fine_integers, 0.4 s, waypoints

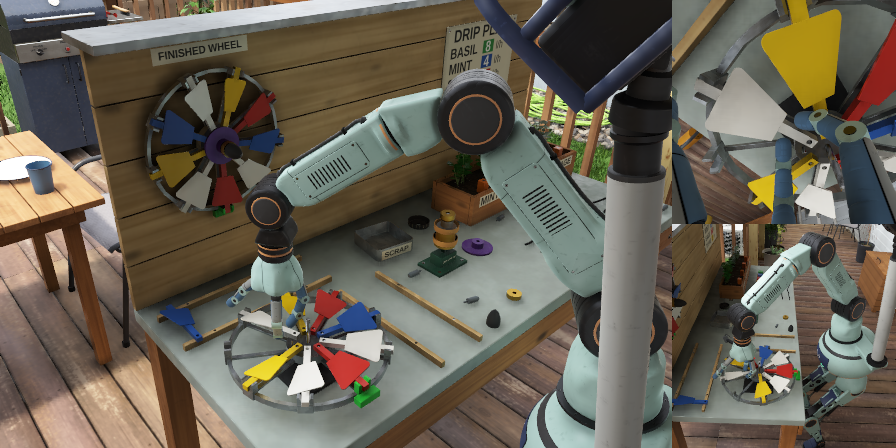R 471 197 927, -1 1 -100, -99 -13 1, 84, tips 0 -108 131, 18 10 147, -18 10 147. Base. Camera -97 822 1607, 50 -71 -49, -82 -58 0
47089,19734,92656,-23556,20751,182,8371,0,-10790,13133,1832,1023,14655,-1820,983,14724,0,0,0

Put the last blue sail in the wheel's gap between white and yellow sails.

50118,20779,97168,-22872,21293,-163,8413,0,-10715,13129,1922,1060,14702,-1828,1001,14721,-19,-13,0
